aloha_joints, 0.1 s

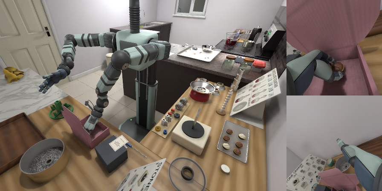R joints 90 60 74 115 -8 15 -4, 564 -87 317, 22 97 -10, 97 -23 -11, 24, tips 47 87 62, 22 119 83, 4 128 86, -15 121 82. L joints 97 -11 28 83 36 35 46, 576 12 22, 28 -34 -90, -88 -47 -9, 18, tips 14 -18 105, 13 -60 106, 5 -36 58, -8 -35 51. Torso joints 778. Base. Camera 810 564 651, -68 -44 -58, -55 83 2
[1.698, -0.196, 0.494, 1.452, 0.623, 0.612, 0.804, 0.22, 0.014, -0.018, 0.105, 0.013, -0.060, 0.106, 0.005, -0.036, 0.058, -0.008, -0.035, 0.051, 1.577, 1.046, 1.283, 2.009, -0.138, 0.261, -0.063, 0.30, 0.047, 0.087, 0.062, 0.022, 0.119, 0.083, 0.004, 0.128, 0.086, -0.015, 0.121, 0.082, 0.778, 0.000, 0.000, 0.000]

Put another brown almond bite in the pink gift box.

[1.699, -0.196, 0.494, 1.452, 0.623, 0.611, 0.804, 0.18, 0.014, -0.019, 0.105, 0.013, -0.059, 0.106, 0.005, -0.036, 0.058, -0.008, -0.035, 0.051, 1.577, 1.046, 1.283, 2.009, -0.138, 0.260, -0.063, 0.30, 0.047, 0.087, 0.062, 0.022, 0.121, 0.081, 0.004, 0.129, 0.085, -0.015, 0.121, 0.081, 0.778, 0.000, 0.000, 0.000]
